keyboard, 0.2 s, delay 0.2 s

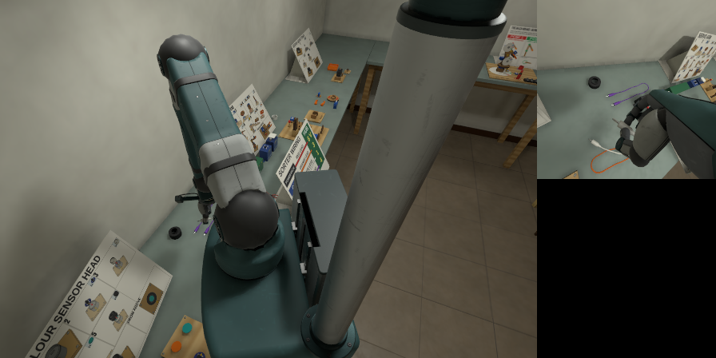R -223 830 639, -3 93 -37, -17 36 91, 0, tips 17 36 105, 19 55 108, 7 44 63. Base. Camera 1043, 0 70 72, 100 0 0

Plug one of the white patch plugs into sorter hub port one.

> a5 r52 s1 k4 q1 l2
